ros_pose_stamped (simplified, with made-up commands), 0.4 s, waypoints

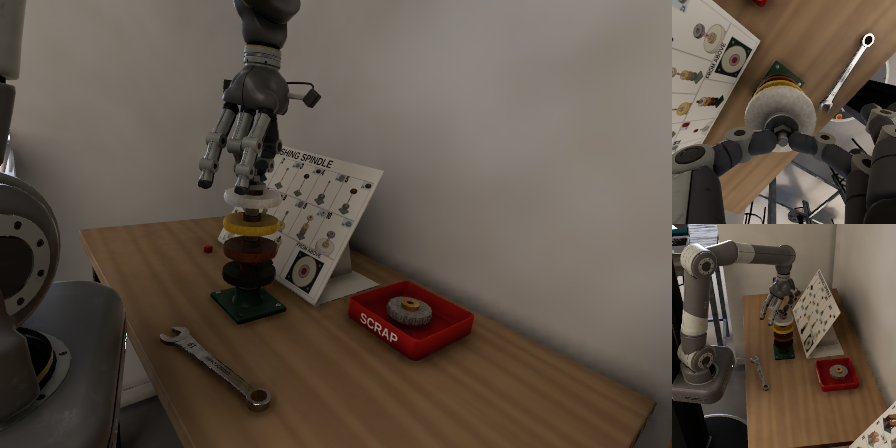R 355 338 250, -4 -5 -100, -64 -76 6, 12, tips 0 -20 157, 30 95 176, 0 15 160, -30 96 176. Camera 199 -324 374, 42 86 -28, 91 -41 11
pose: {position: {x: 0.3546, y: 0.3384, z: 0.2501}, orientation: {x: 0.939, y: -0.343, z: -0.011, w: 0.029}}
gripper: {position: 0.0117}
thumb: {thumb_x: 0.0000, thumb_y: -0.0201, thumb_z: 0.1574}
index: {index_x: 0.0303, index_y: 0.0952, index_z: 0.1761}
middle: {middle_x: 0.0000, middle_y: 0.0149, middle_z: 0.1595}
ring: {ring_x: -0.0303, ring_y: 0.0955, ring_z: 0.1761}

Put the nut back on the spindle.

pose: {position: {x: 0.3548, y: 0.3371, z: 0.2458}, orientation: {x: 0.954, y: -0.299, z: -0.011, w: 0.032}}
gripper: {position: 0.0150}
thumb: {thumb_x: 0.0000, thumb_y: -0.0221, thumb_z: 0.1573}
index: {index_x: 0.0303, index_y: 0.0948, index_z: 0.1763}
middle: {middle_x: 0.0000, middle_y: 0.0170, middle_z: 0.1595}
ring: {ring_x: -0.0303, ring_y: 0.0961, ring_z: 0.1762}
